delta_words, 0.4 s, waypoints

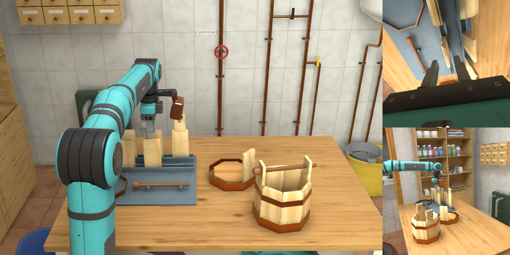R -152 662 1257, 0 100 0, 2 0 100, 35. Camera 829, -1 46 89, 100 2 0

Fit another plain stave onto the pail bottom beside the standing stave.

R right 1 down 38 ccw 1
